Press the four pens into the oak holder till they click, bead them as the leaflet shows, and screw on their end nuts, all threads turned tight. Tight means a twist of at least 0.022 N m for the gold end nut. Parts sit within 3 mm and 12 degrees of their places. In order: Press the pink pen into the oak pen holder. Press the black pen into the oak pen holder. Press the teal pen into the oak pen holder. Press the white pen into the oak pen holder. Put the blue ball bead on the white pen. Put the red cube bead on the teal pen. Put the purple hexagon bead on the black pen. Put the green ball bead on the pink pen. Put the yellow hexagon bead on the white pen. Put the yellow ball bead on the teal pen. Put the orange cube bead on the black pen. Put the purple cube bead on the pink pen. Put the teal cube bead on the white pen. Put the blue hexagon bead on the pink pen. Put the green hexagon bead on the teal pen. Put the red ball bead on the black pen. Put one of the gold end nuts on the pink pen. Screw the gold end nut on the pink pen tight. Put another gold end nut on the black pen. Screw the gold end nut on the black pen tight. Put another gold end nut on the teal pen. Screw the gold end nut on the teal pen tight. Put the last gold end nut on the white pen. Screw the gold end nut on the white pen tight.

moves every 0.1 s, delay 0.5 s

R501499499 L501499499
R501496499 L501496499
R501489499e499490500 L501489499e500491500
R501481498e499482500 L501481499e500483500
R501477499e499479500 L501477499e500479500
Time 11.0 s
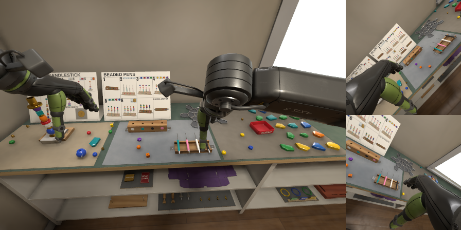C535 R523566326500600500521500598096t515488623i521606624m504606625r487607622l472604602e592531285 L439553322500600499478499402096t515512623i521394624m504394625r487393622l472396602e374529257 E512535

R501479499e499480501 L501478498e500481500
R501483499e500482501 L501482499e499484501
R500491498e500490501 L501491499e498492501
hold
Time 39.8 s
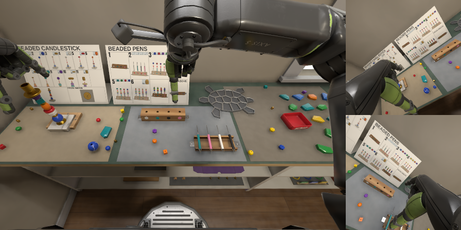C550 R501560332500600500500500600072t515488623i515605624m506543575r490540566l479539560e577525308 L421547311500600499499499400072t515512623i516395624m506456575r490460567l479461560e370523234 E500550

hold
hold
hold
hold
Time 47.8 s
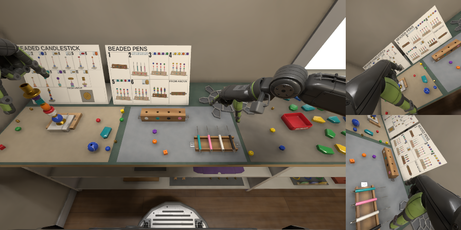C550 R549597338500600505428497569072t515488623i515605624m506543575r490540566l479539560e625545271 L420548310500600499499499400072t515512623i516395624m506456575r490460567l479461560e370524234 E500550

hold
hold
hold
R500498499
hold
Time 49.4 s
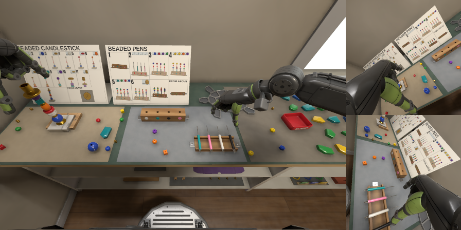C550 R548601334497600491422503562054t515497624i515589625m506543575r490540566l479539560e625547272 L420548310500600499499499400072t515512623i516395624m506456575r490460567l479461560e370524234 E500550

R493512495490487504500t500511500i500495500
R493511495491486505500t500511500i500495500
R494512496491486505500t500510500
R495513496491487505500t500510500
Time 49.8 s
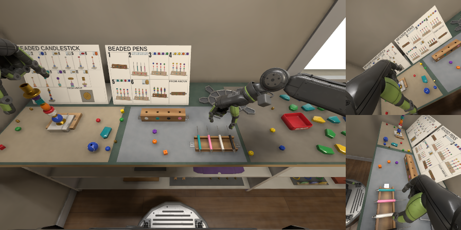C550 R545606332493597476410504543040t515505625i515577625m506543575r490540566l479539560e621550278 L420548310500600499499499400072t515512623i516395624m506456575r490460567l479461560e370524234 E500550

R495514496492489504500t500506499i501491498m500500499r500500499l500500499
R497517496495493502500t500503500i499500500m500501500r500499500l500501500e487510511
R498520497t500505499i500494499m500500499r500500499e493507505
R500517498t500501500i499504500m500500501r500500501
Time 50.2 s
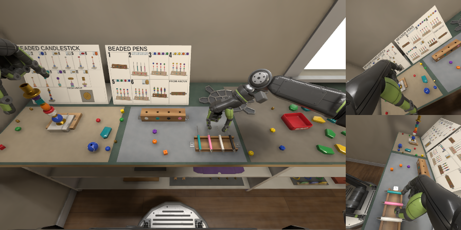C550 R542612329493591460403503523023t515518624i515569626m506543574r490540566l479539560e615556286 L420548310500600499499499400072t515512623i516395624m506456575r490460567l479461560e370524233 E500550

R501511498i500503500
R500504499l500499500
R500500500
hold
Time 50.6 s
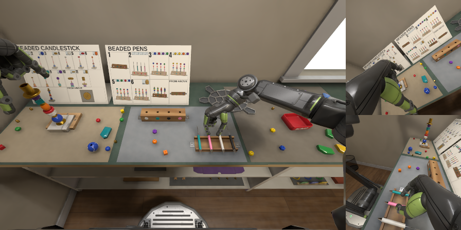C550 R541619328495586450400500509013t515526624i516564625m506544574r490540566l479539559e608561292 L420548310500600499499499400072t515512623i516395624m506456575r490460567l479461560e370524233 E500550

hold
Rr500500499
R501502499
R501504500
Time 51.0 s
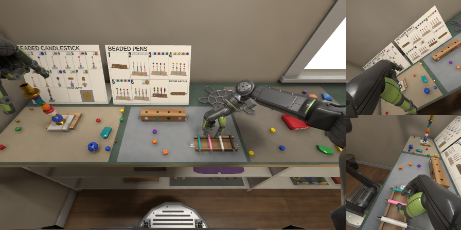C550 R540623327495587450400500509013t515527624i515566625m506544575r490540567l479539560e607563292 L420548310500600499499499400072t515512623i516395624m506456575r490460567l479461560e370524233 E500550

R500505500
R500505500
R501505500
R501504500
R501504500
R501505500
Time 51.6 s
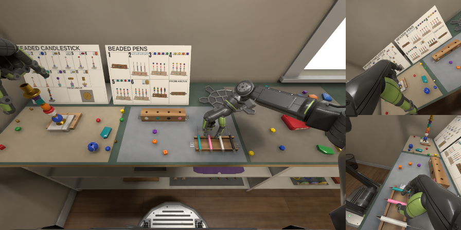C550 R540624328495587450400500510013t515527624i515567625m506544575r490540566l478539560e607564293 L420548310500600499499499400072t515512623i516395624m506456575r490460567l479461560e370524233 E500550

R500505500
R500504499
R500504499
R501505499
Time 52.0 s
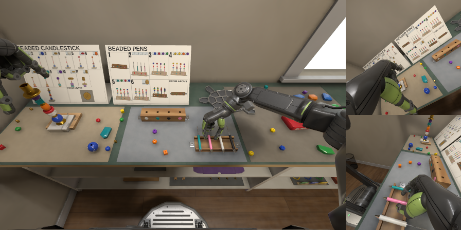C550 R540627328495587450400500509013t515527624i515567625m506544575r490540566l478539560e606565293 L420548310500600499499499400072t515512623i516395624m506456575r490460567l479461560e370524233 E500550

R501505499
R500505499
R500505499
R500505499
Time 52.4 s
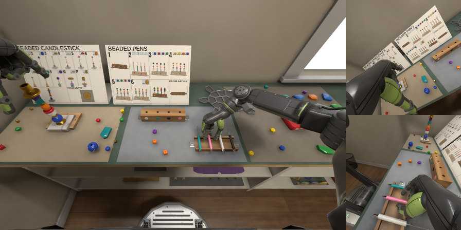C550 R540629328495587450400500509013t515527624i515567625m506544575r490540566l478539560e606566293 L420548310500600499499499400072t515512623i516395624m506456575r490460567l479461560e370524233 E500550

R501504500
R501504500
R500499499i499500500
Rt499504499i500496499m500500498r500500499l501501499
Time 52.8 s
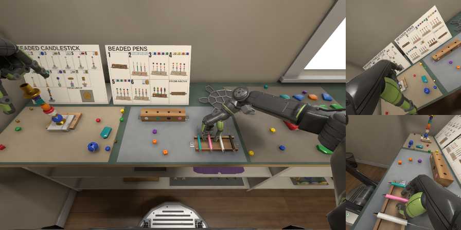C550 R540632328495587450400500510013t515527624i515567625m506544575r490540566l478539560e605568293 L420548310500600499499499400072t515512623i516395624m506456575r490460567l479461560e370524233 E500550

R501499499t500507499i501493499m500500497r500500497l501500497
Rm500500497
Rt500505499i500496499m500500497r500500497l501500497
Rm500500497r500500497l501500497
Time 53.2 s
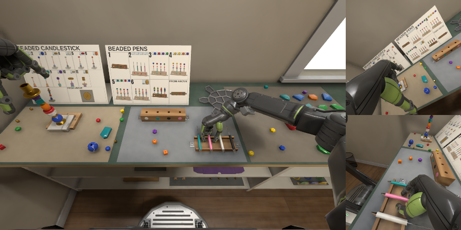C550 R540634329495587450400499509013t516527624i516566625m506544575r490540566l478539560e604569294 L421548310500600499499499400072t515512623i516395624m506456575r490460567l479461560e370524234 E500550

Rt499494501i499507501m500500502r500500502l500500502
R500497499500499500500t499493502m500500502r500500502l500500502
R500496499
R500496500m500500502r500500502l500500502
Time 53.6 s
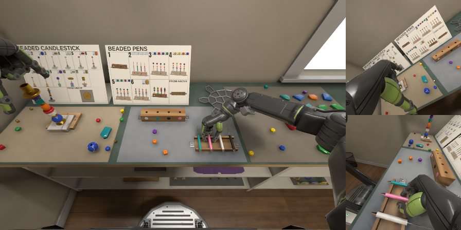C550 R540634328495587450400500509005t516532623i516561624m506544572r490540564l479539557e604569293 L420548310500600499499499400072t515512623i516395624m506456575r490460567l479461560e370524233 E500550

R501496499
hold
hold
hold
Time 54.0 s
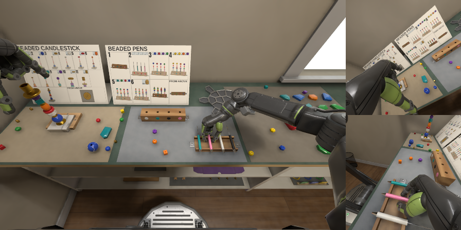C550 R540633328495587450400500509009t515530624i516564625m506544572r490540564l479539557e604569293 L420548310500600499499499400072t515512623i516395624m506456575r490460567l479461560e370524233 E500550

Rt500507500i499496500
hold
Ri500496500
Rt500505500i500495500
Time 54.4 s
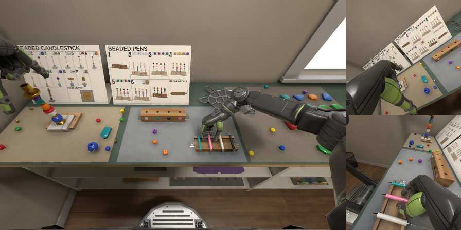C550 R540632328496587450400500509013t515527625i516567625m506543574r490540566l479539559e605568293 L420548310500600499499499400072t515512623i516395624m506456575r490460567l479461560e370524233 E500550

Rt500505500
Rt500505500i500495500
Rt500500499i500495500
Ri500495500
Rt501508498i501495499
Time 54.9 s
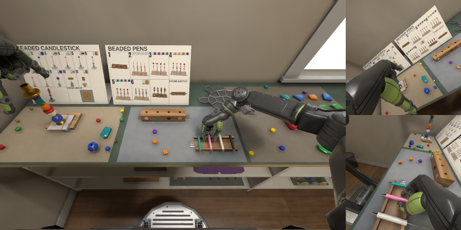C550 R540632328496587450400500509005t515534625i515563625m506543574r490540566l479539559e605568293 L420548310500600499499499400072t515512623i516395624m506456575r490460567l479461560e370524233 E500550

Rt502520494i503485494m500500498r500501498l500501498
Rt504531488i505476488m500500497r500500497l501500497
Rt504533485i506472485m500500497
Rm500500497r500500497l501501498
